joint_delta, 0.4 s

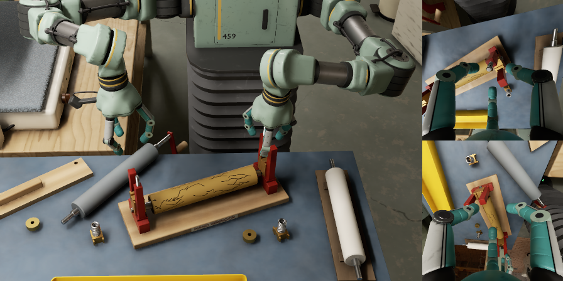R joints 110 52 -93 97 -114 116 34, 502 -291 233, 6 9 -99, -89 46 -1, 56, tips 0 -36 147, 32 18 146, -30 18 146. L joints 90 17 -75 96 -125 130 144, 446 25 174, -16 -6 -99, -34 94 0, 55, tips 0 35 146, 31 -18 147, -31 -18 146. Torso joints 400. Base. Camera 1487 -144 1148, -73 3 -68, 3 100 1

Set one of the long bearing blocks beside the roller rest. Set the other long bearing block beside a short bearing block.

R460443553454427492925499t500500500i499500500m500500500 L412506488521443453519495t500499500i499501500m501501500 B500500500
